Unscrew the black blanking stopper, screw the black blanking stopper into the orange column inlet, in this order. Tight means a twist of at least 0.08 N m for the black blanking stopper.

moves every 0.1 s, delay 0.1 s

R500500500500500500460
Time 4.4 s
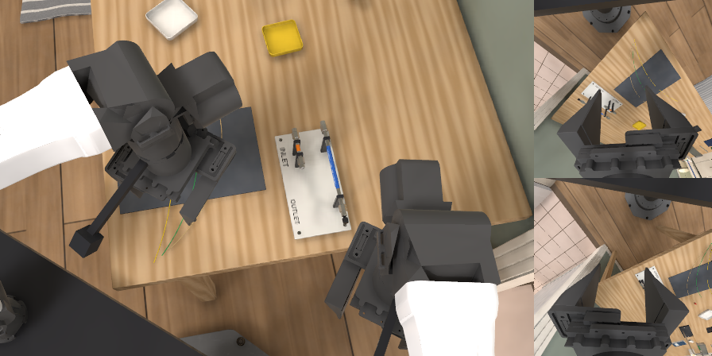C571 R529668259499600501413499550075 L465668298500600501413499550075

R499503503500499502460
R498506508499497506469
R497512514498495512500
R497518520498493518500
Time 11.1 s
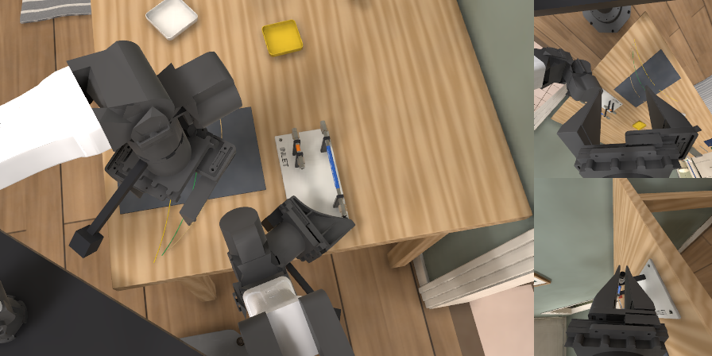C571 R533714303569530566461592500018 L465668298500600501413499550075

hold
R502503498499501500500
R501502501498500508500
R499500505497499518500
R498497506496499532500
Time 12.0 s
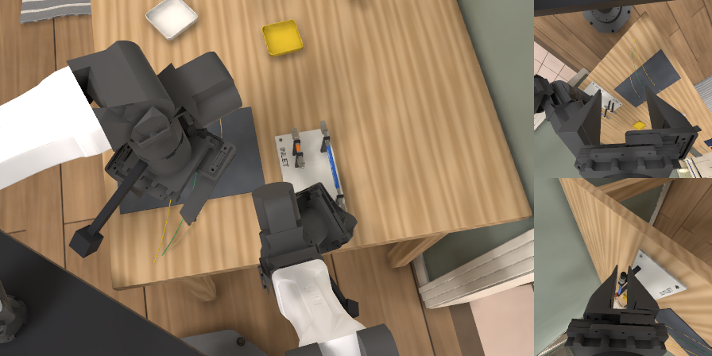C571 R532715305534571562414550490017 L465668298500600501413499550075

R495496497491498548500
R496497497491498547500
R497497497491499548500
R498498497491499548500
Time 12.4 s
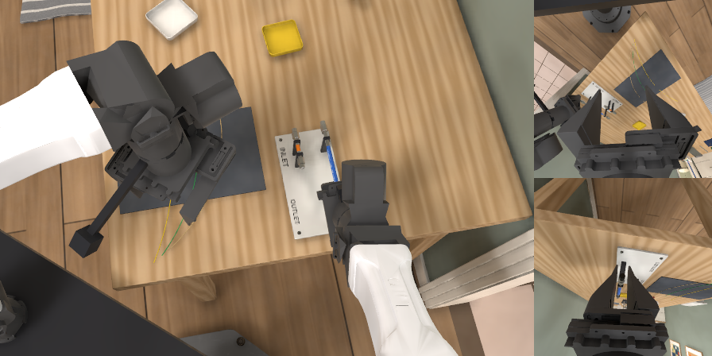C571 R530715303480583552402487484017 L465668298500600501413499550075

R499497497491499548500
R500496496492499548500
R501495497492499547500
R502496498493499542500
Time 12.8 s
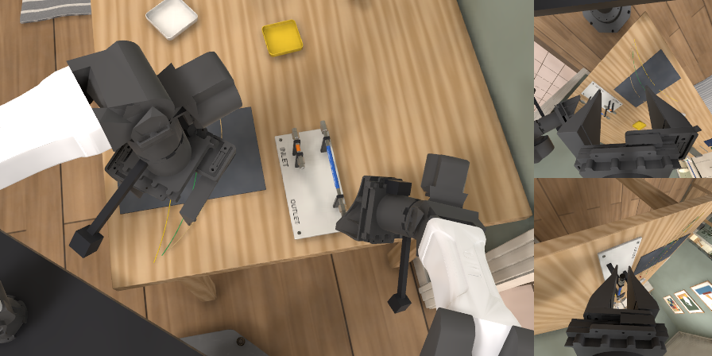C571 R529713302430558543432428487017 L465668298500600501413499550075

R502496499495499534500
R502497499496500524500
R502499500497500515483
hold
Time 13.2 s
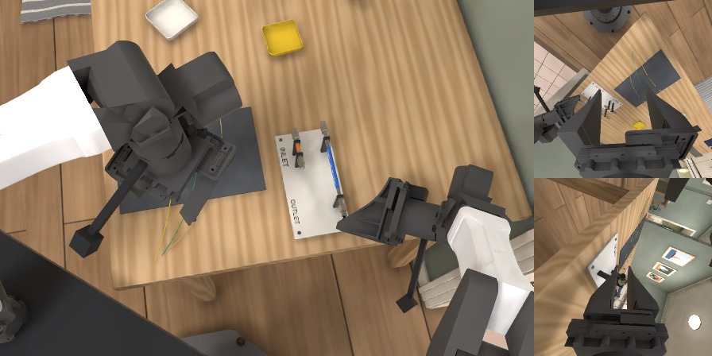C571 R530712301412527539468406492017 L465668298500600501413499550075

R502501501500500503500
hold
R501501501500501499500
R500500502502501491500
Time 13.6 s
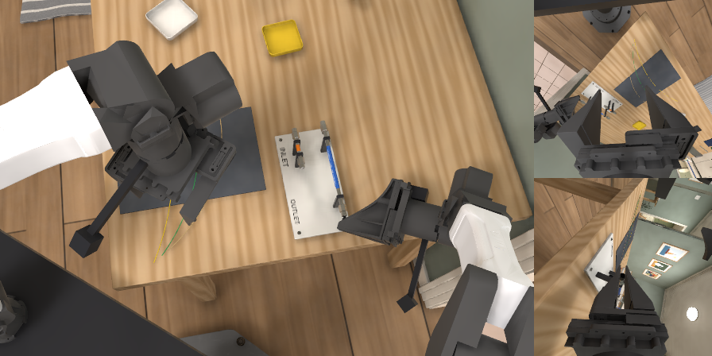C571 R530712301411524538471404492008 L465668298500600501413499550075

R500500502504501481500
R501502503506501468500
R501503504507502460500
R502503504508502456500
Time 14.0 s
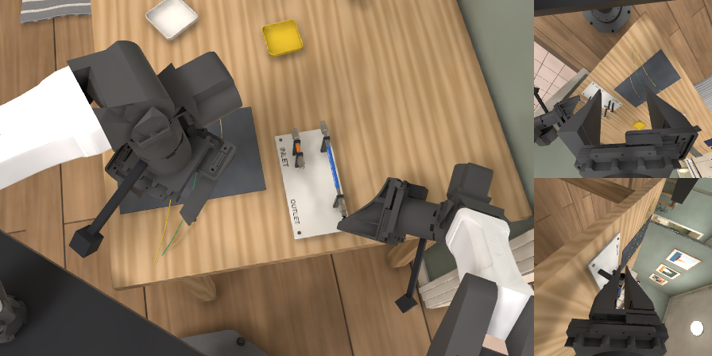C571 R529712302422547541445417488008 L465668298500600501413499550075

R503503504509502455500
R503502504509502455500
R503501504509502455500
R504501504509502456500
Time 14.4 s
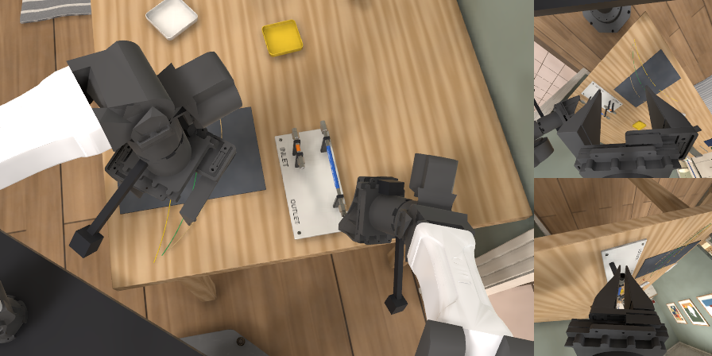C571 R529714303463579549407466484008 L465668298500600501413499550075

R504500503509502457500
R504503501508502456500
R505505498507502456500
R505504497508501456500
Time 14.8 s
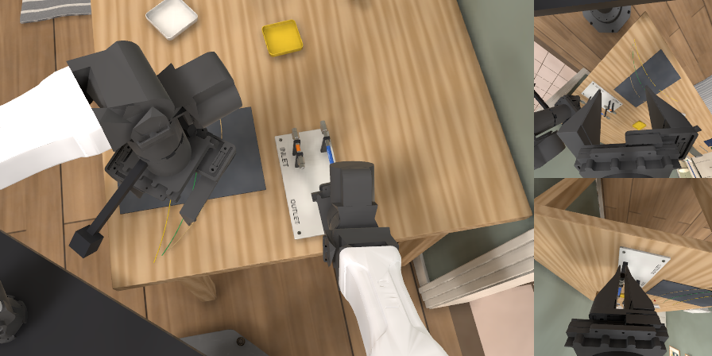C571 R531715303514581557404526486008 L465668298500600501413499550075

R505502497507501456500
R506501497507501456500
R506500496507501456500
R504500496506501465500
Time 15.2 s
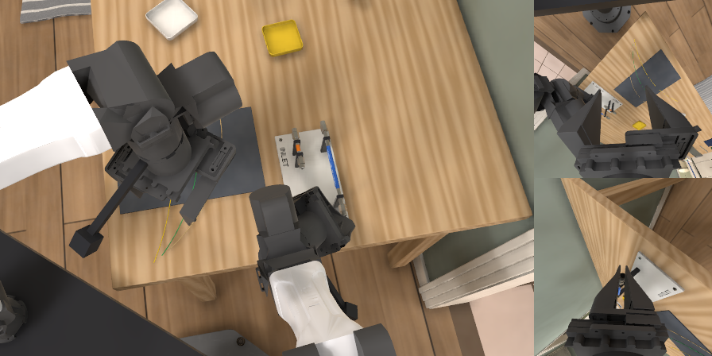C571 R533715303556552564436577494008 L465668298500600501413499550075

R502500496503501475500
R501501496501500486500
hold
hold
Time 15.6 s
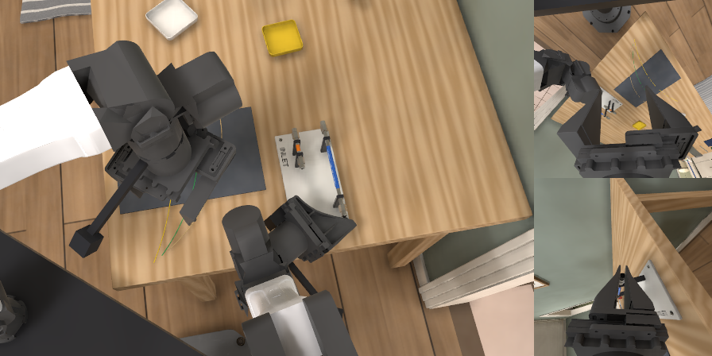C571 R533715303569530566461592499008 L465668298500600501413499550075

hold
R500503497498501499510
R500503496498501499509
hold
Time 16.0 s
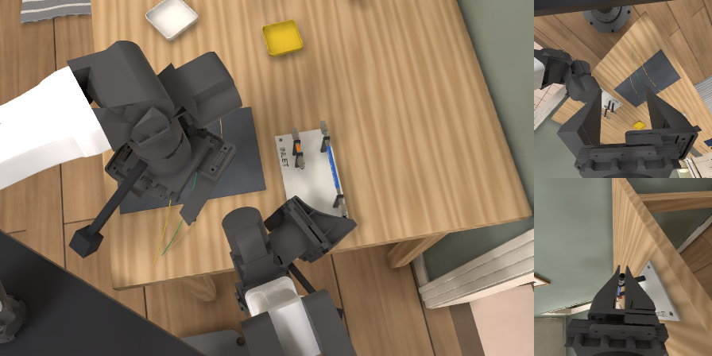C571 R533715303569531566461592499017 L465668298500600501413499550075

hold
R500500500499500503500
R499498504499500512500
R496497506497499525500
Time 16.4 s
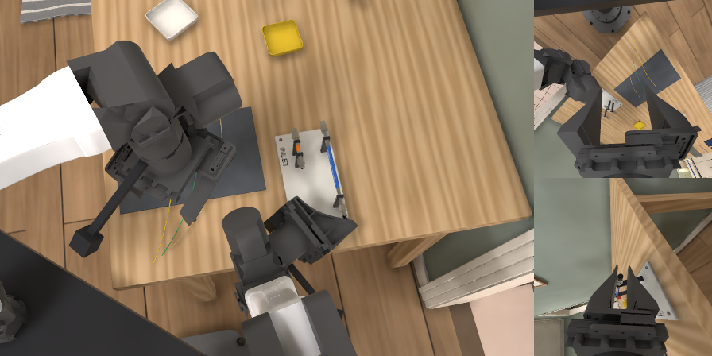C571 R534715303567535565456590497017 L465668298500600501413499550075

R495496506495499538500
R495496502493500545500
R494496499492499547500
R495496497492498548500
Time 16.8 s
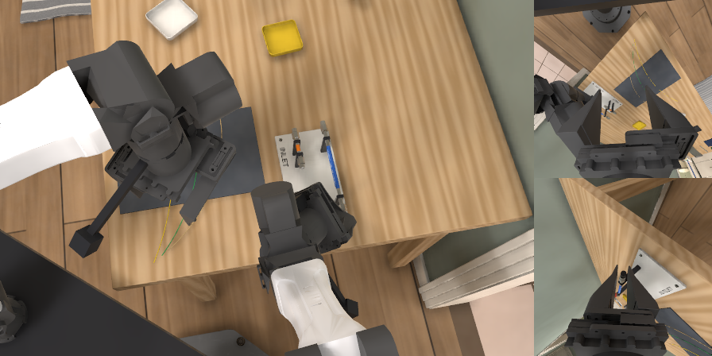C571 R532714305534571562414550490017 L465668298500600501413499550075

R495496497492498548500
R496496497491498548500
R496497498491498547500
R497497498491499548500
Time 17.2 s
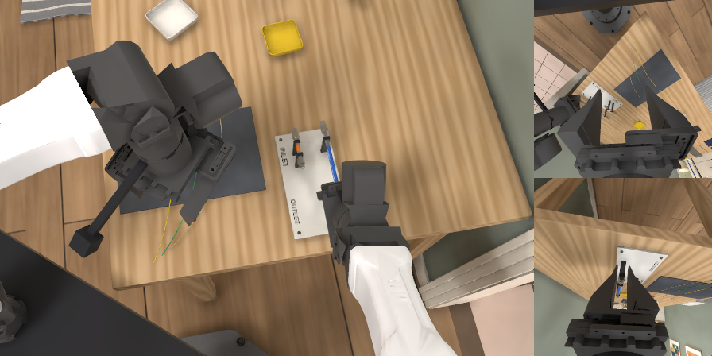C571 R530714303480583552402486484017 L465668298500600501413499550075

R498498498491499548500
R500497497491499548500
R501496497491499548500
R502496497492499544500
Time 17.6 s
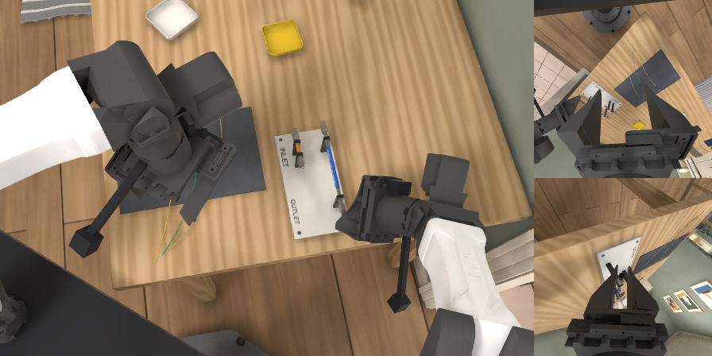C571 R529713302430558543432428487017 L465668298500600501413499550075

R502496498494499538500
R502497499495500529500
R502498500497500519500
R502499501498500511483
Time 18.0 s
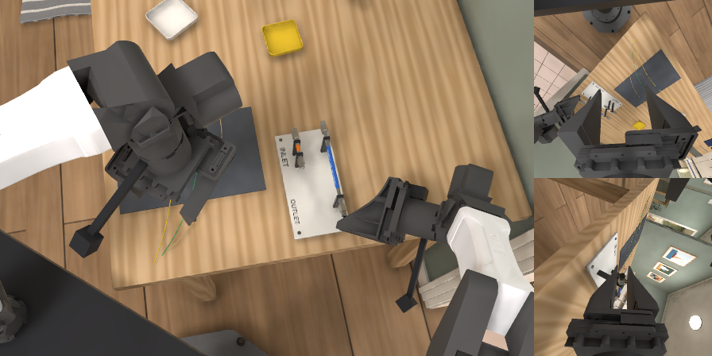C571 R530711302412527539467406492017 L465668298500600501413499550075

R502501501499500505500
hold
hold
R500500501501501496500
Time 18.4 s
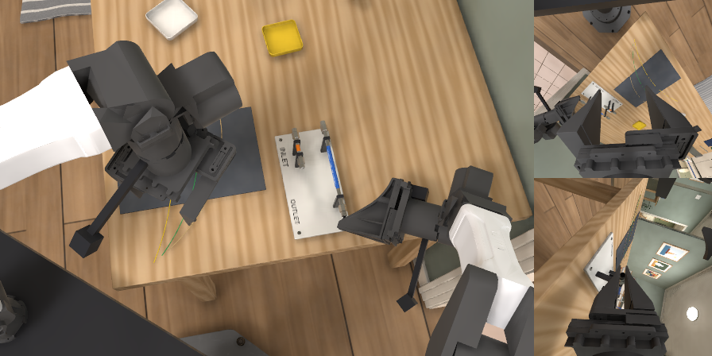C571 R530711302411524538471405492008 L465668298500600501413499550075

R498500501502500487500
R499501502504501474500
R500503502506501464500
R501503503508502457500
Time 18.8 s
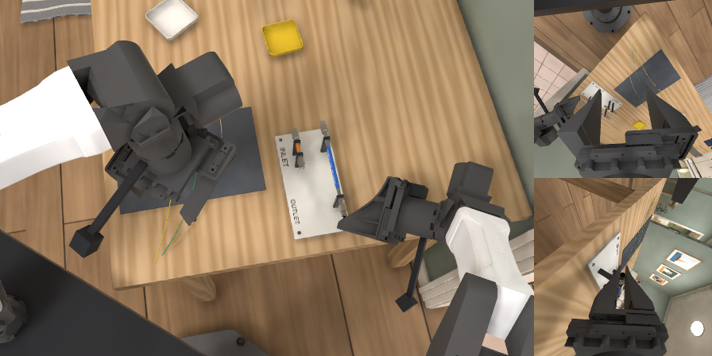C571 R529712302422547541445418488008 L465668298500600501413499550075

R501503503509502455500
R502503503509502455500
R503502503508502457500
R503501503508502456500
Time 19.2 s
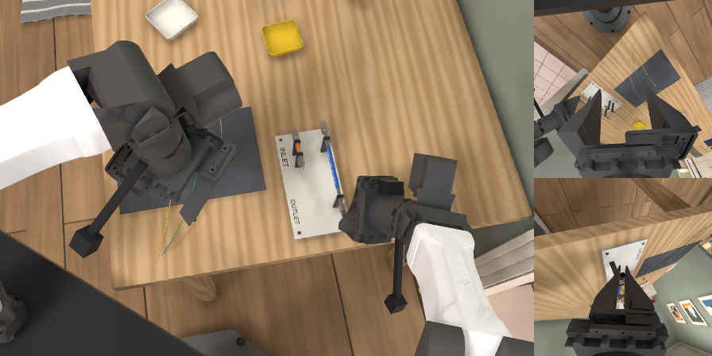C571 R529714303462579549408466484008 L465668298500600501413499550075

R504501502509502456500
R504502500508502456500
R504505498507502457500
R504506497506502456500
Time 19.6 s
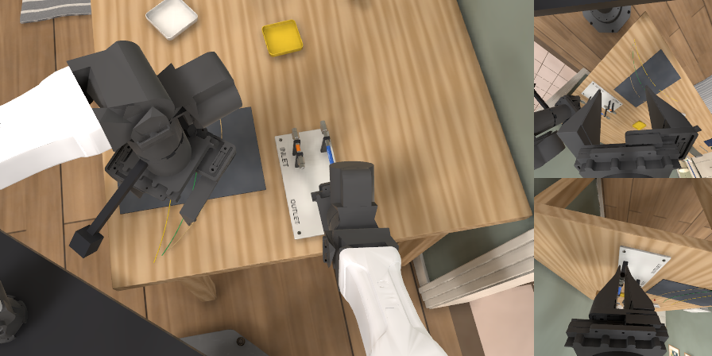C571 R530715304513581558404525486008 L465668298500600501413499550075

R505504496507502455500
R505503495507501456500
R505501496507501456500
R504500495505501460500
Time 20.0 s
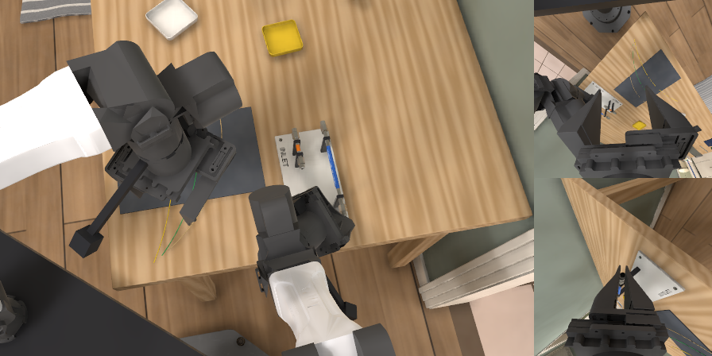C571 R532715304556552565436577495008 L465668298500600501413499550075

R503499495503501470500
R502500495501500481500
R501501495500500490500
hold
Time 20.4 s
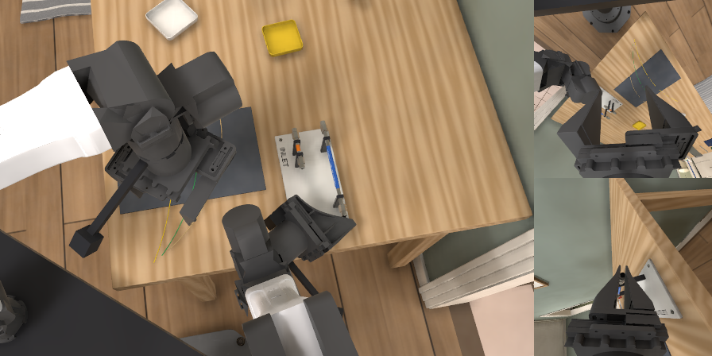C571 R533715303568531566460592499008 L465668298500600501413499550075

hold
R500502495498501498510
R500502495498501498509
hold
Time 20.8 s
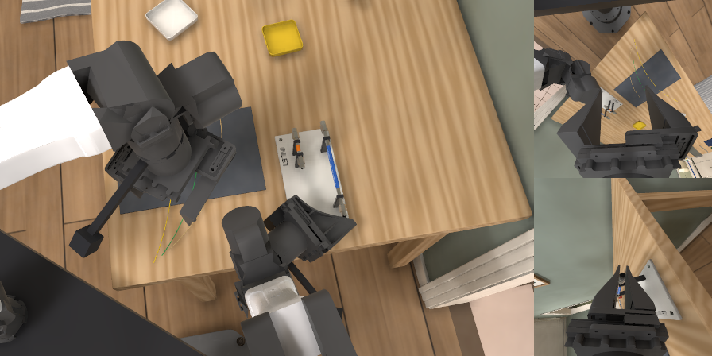C571 R533715303569531566460592499017 L465668298500600501413499550075

hold
R500501498499500500500
R499499501499500507500
R497498504498500518500
R496496506496500531500
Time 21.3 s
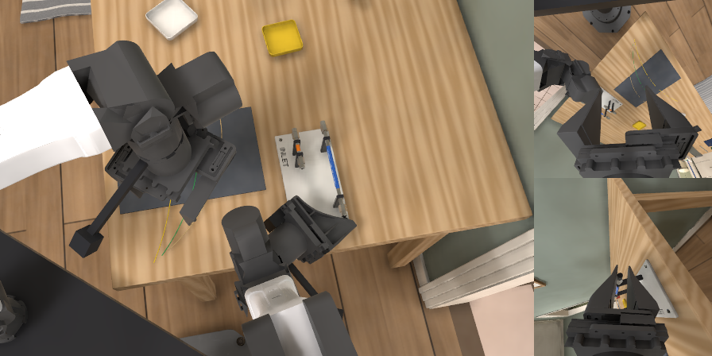C571 R533715303565539565451587496017 L465668298500600501413499550075

R496496504494500542500
R496496500493499547500
R495496498492499548500
R495497497491498547500
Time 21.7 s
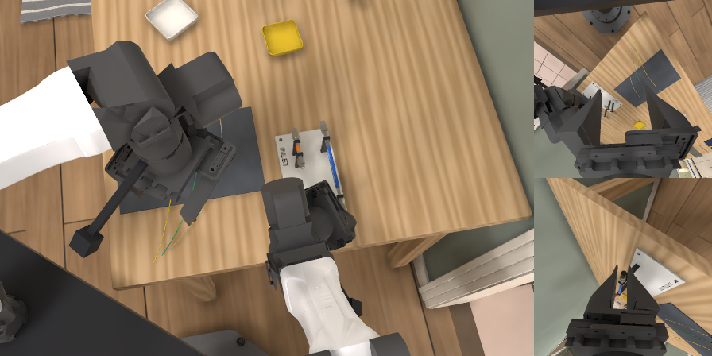C571 R532714304528574561410543489017 L465668298500600501413499550075

R495496498491498547500
R497497497491498548500
R498497498491499548500
R499498498491499547500
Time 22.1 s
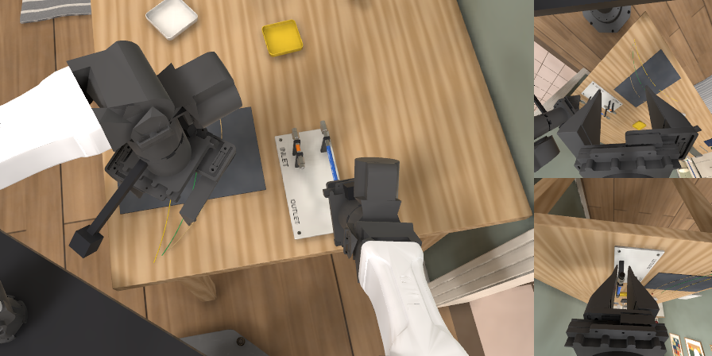C571 R530714303473582551404478484017 L465668298500600501413499550075

R499497497491499548500
R500496497492499548500
R501496497492499547500
R502496498493499541500
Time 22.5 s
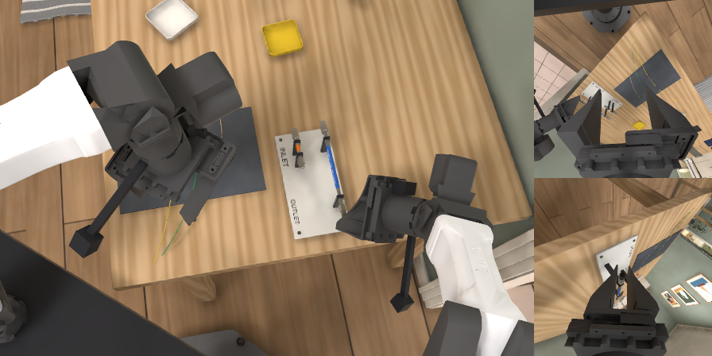C571 R530713302426552542438422487017 L465668298500600501413499550075

R502497499494500533500
R502497500496500524500
R502499500498500516483
R502500500499500508500
